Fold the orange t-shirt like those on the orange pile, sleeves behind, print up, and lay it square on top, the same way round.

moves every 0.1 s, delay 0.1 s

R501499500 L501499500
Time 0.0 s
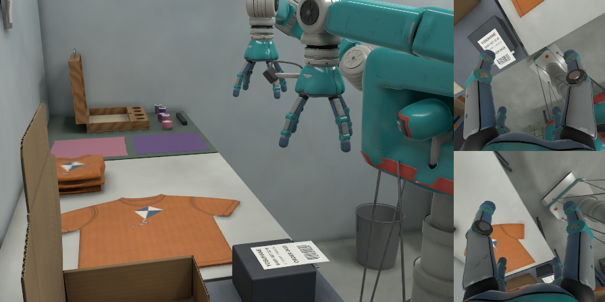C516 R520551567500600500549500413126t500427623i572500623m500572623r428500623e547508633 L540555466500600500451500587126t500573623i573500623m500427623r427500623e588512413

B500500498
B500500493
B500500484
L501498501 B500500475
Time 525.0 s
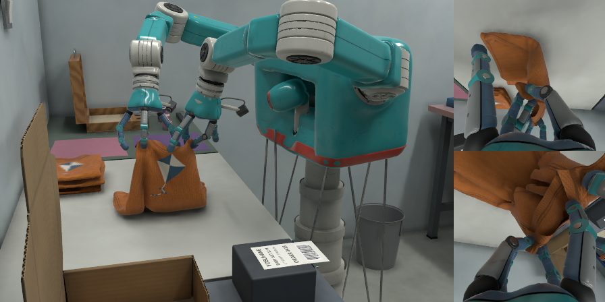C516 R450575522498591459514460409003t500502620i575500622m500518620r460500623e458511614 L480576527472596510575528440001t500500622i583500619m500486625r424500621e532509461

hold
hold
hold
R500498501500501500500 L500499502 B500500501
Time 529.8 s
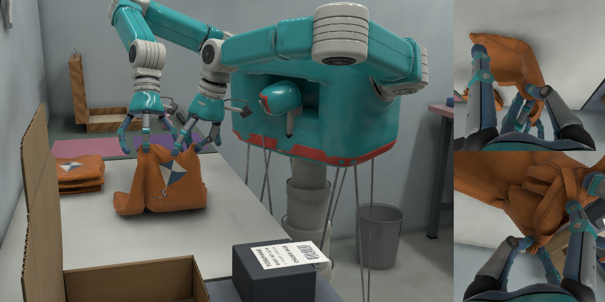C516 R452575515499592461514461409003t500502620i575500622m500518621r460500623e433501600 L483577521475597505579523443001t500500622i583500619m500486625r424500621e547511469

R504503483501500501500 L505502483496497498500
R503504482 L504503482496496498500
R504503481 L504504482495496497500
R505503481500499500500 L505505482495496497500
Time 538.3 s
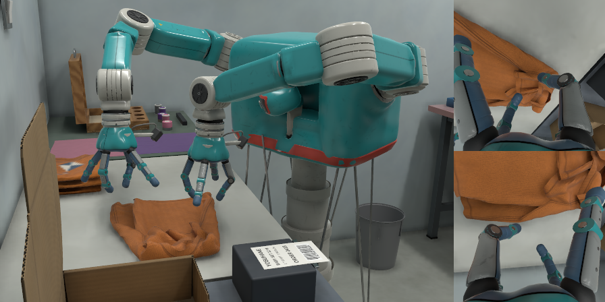C516 R438591504500599484455486412040t500473623i595500610m500527623r410500613e438515580 L489595499495600493599504485040t500527623i596500608m500474623r405500610e549519464

R492498520505516496500i502500498r496500497 L499496536504492500500
R492499519504517497500r497500498e496493509 L499497533503493500500
R493499519503517499500 L499499530502493500500
R494500518503516499500 L499500528501493500500
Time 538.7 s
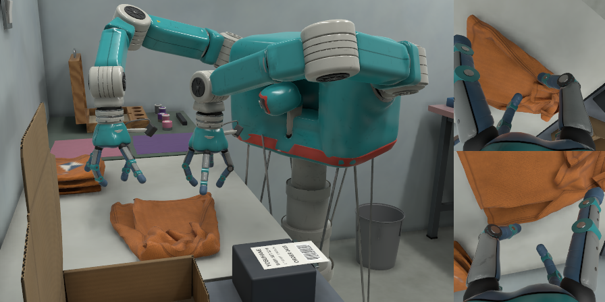C516 R434591513501600490434494425040t500473623i594500610m500527623r404500609e435513585 L488594514496600498600504496040t500527623i596500608m500474623r405500610e543518469

R494502517503515499500 L499501527501493499500
R494503516503515500500 L498502525501493499500
R496503515503514500500 L498503524501493499500
R496504515502514500500 L499503524501493499500
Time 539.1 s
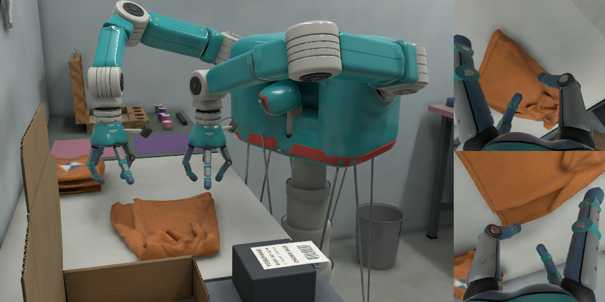C516 R431592520500600494418497443040t500473623i594500610m500527623r403500608e434511589 L488595526497600499600503507040t500527623i596500608m500474623r405500610e537518475

R497505514502513500500 L499503522500494499500
R497505513502512500500 L498504520500495499500
R498505512502512500500e500497502 L498504519501495500500
R498505511502511500500 L499504518501495500500
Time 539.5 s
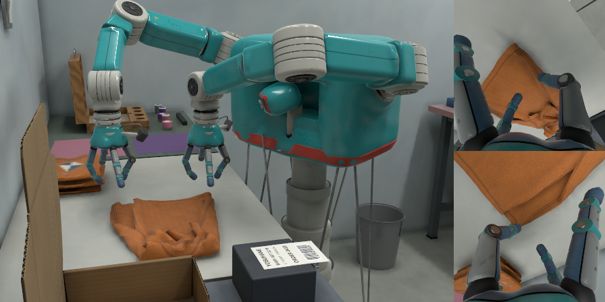C516 R429595526500600497408499460040t500473623i594500610m500527623r403500608e432510592 L487597535499600499599501517040t500527623i596500608m500474623r405500610e532520482

R498504510502509500500 L499504516500495500500
R498504509501508500500 L499504514500496499500
R499504508501508500500 L499503512500497499500
L500501507500498500500
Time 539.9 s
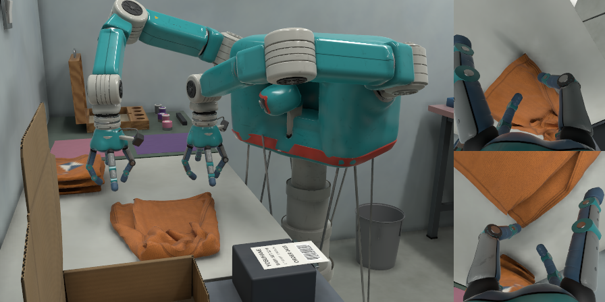C516 R428598530500600499404500473040t500473623i594500610m500527623r403500608e432509593 L486599541500600500597500523040t500527623i596500608m500474623r405500610e529522487

hold
R501498500500500500500 L501499501
hold
R500499501t500501500i502500498m500499500 L501499500
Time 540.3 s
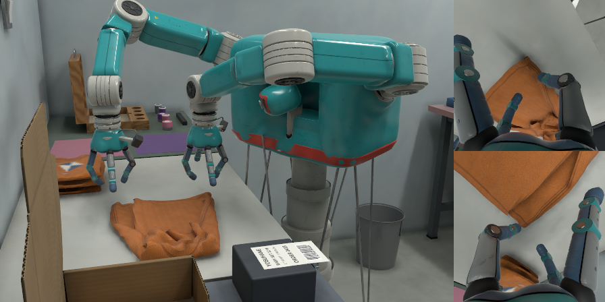C516 R428598531500600500403500476040t500473623i594500610m500527623r403500608e432509594 L486600543500600500597500524040t500527623i596500608m500474623r405500610e528522488

R501499501500501500500t500505499i501500499m500493498r501500501 L500498493
R501500501500503500500t500502500i502500498m500498500 L498497485
R501501501500503500500t500506498i501500499m500492497 L497497480
R502501501500503500500t500499500i503500497m500501500 L497497478499500500500
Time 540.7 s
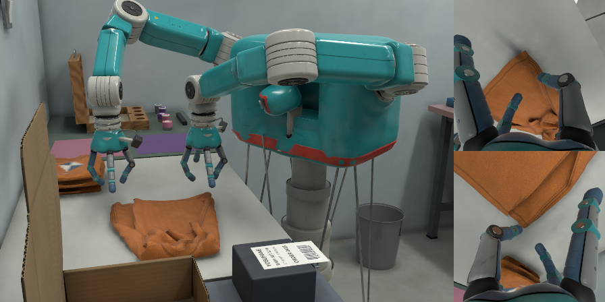C516 R428599531500600500402500478034t500476623i594500611m500523623r404500609e432509594 L485599538500600500597500524040t500527623i596500608m500474623r405500610e529522486

R502501501500504500500m500502501 L496497476499500501500
R502501501500505500500t500498501r500500499 L495498475499500501500
R502502502500505500500m500502501 L494498473
R502503502500505500500r499500499 L493498473499500500500
